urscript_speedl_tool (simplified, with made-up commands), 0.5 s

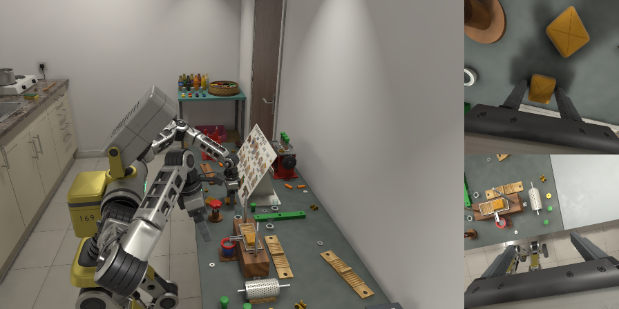R -65 580 762, 29 96 5, 17 0 -99, 110. L 8 894 1361, 0 100 0, -21 0 98, 57. Base. Camera 911, 1 43 90, 100 -2 0

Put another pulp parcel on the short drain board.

right: speedl(in_tool([0.000, 0.000, 0.000, 0.00, 0.00, 0.00]), a=5)
right: rq_move(0)
left: speedl(in_tool([0.000, 0.000, 0.000, 0.00, 0.00, 0.00]), a=5)
left: rq_move(139)
set_base([0.000, 0.000, 0.000])
